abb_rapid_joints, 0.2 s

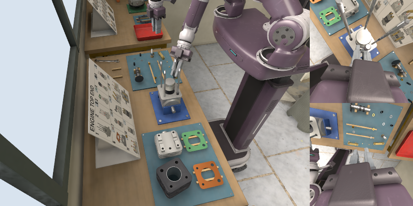R joints 16 18 23 110 0 29 -36, 389 -281 282, 0 0 -100, 34 -94 0, 20. L joints -59 47 25 93 -57 46 158, 355 -35 178, 42 47 -78, 75 -67 -1, 11. Torso joints 822. Base. Camera 587 657 787, -12 -65 -75, -98 21 -2
T_ROB_R: MoveAbsJ [15.6,18.2,22.6,110.2,0.2,29.2,-35.8], vmax, fine, tool0;
T_ROB_R: g_MoveTo 19.9;
T_ROB_L: MoveAbsJ [-58.5,46.9,24.7,92.5,-57.1,45.9,158.3], vmax, fine, tool0;
T_ROB_L: g_MoveTo 11.0;
Set_torso [822.1];
Set_base [0.0,0.0,0.0];

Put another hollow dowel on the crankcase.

T_ROB_L: MoveAbsJ [-58.4,50.7,26.1,89.5,-59.0,44.5,160.8], vmax, fine, tool0;
T_ROB_L: g_MoveTo 8.6;
Set_base [-0.1,0.0,0.0];
